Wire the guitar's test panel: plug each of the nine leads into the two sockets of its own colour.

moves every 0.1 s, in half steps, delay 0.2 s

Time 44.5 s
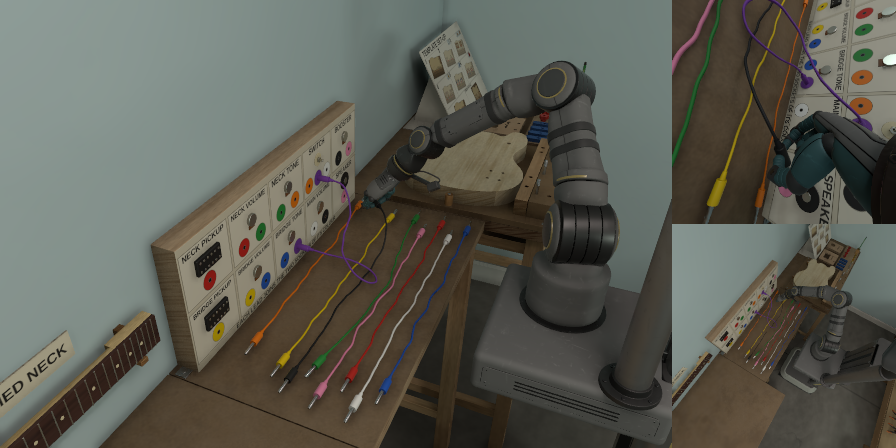C533 R519681554488584552412516454003t515527590i515547592m505537553e600595505

R473526470502448494500
R474534473504448495500
R473538476506448496500
R468538489507450494500
R461534500507452494500
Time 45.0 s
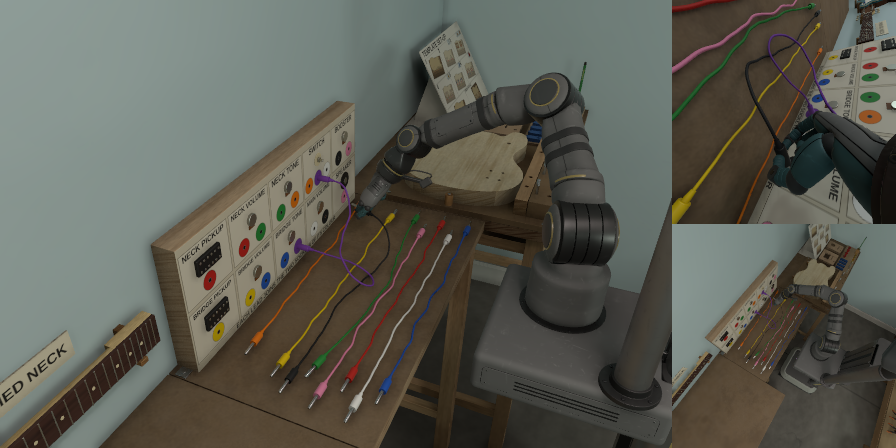C533 R512686548472584546438520424003t515527590i515547592m505537553e598604512

R455528510507460494500
R452522518506472496500
R462514515503482497500
R477508510503492499500
hold
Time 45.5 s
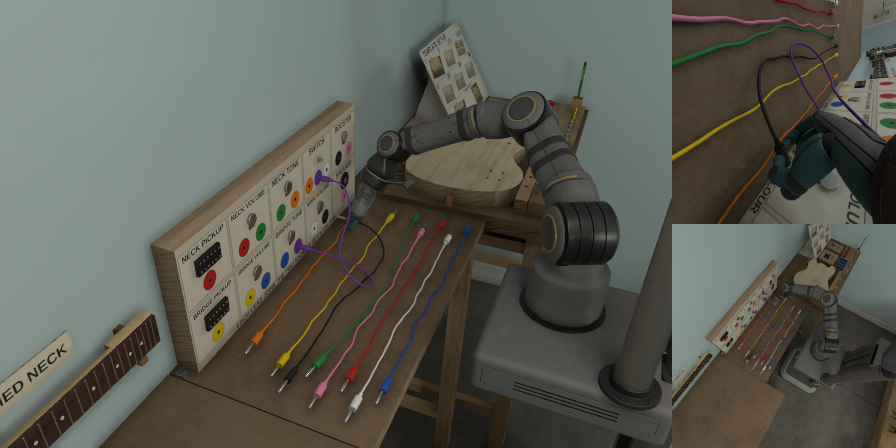C533 R504691549464584541459525412003t515527590i515547592m505537553e591613516

hold
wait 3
R494502504
R491506507
R487506510
R488504508
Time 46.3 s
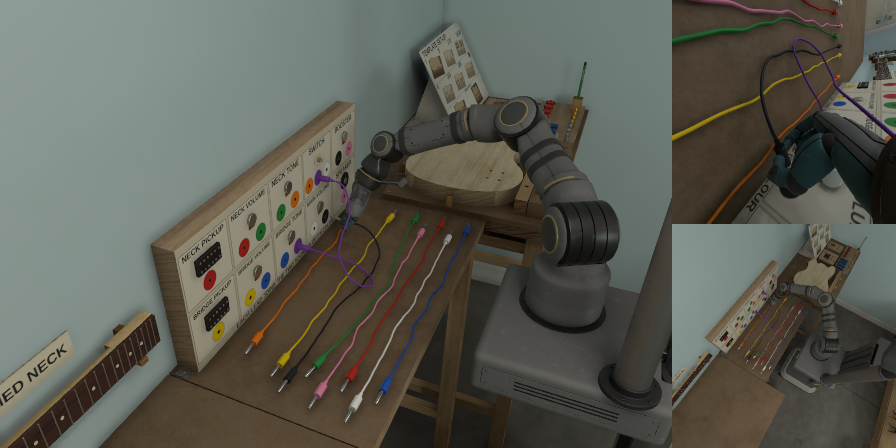C533 R502692550463584541461526412003t515527590i515547592m505537553e588616516

R486500507
R487498506
R487498506
R490498504
R492500503
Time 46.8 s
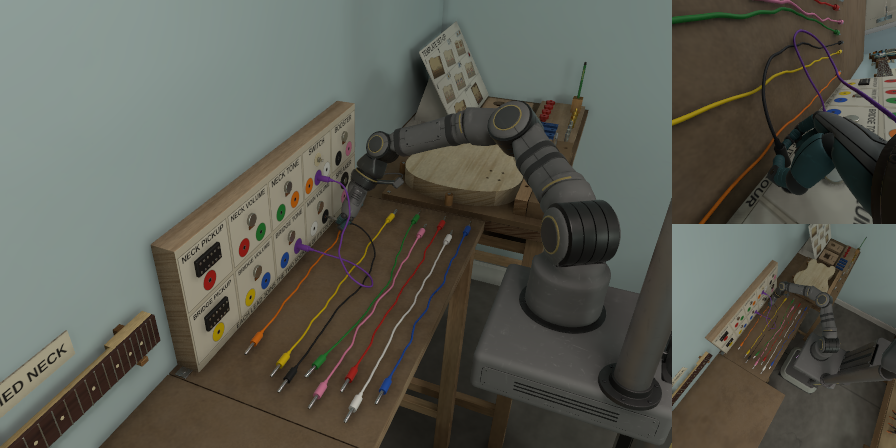C533 R499693552463584541461526412003t515527590i515547592m505537553e584618516

hold
hold
hold
hold
hold
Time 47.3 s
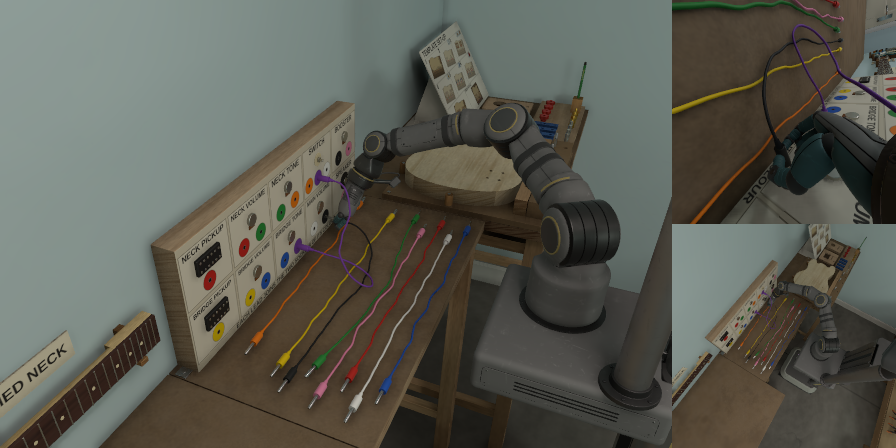C533 R497693553463584541461526412003t515527590i515547592m505537553e583619516

Rt503520489i505480486
R496496500t504524485i506477482
R491494501t504524484i506476480
R488494504t503525483
R487496506
R487498506t502522486i505479482
R486498507t503521488i505480484
R484498507t503523486i505478482
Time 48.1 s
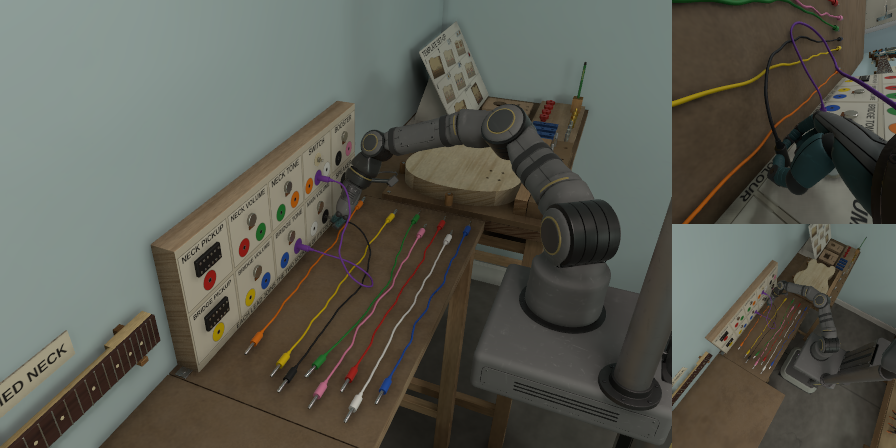C533 R496692553464584541461526412003t515527590i516547593m505537553e581620516

R484498507t503525483i506476479
R484498507
R482498508
R481498510t503524484
R479498509
